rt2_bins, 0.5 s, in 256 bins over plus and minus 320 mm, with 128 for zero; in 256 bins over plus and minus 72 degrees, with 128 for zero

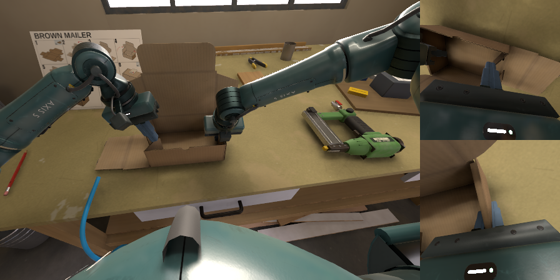R 500 -89 23, 42 2 -91, 0 -100 -2, 9. L 445 110 103, 7 -24 -97, 2 97 -24, 0. Base. Head -7 46. Camera 109 -10 416, 69 -8 -72, -12 -99 0

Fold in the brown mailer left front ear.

0 128 128 128 128 128 128 255 128 130 131 128 126 128 255 128 128 128 128 128
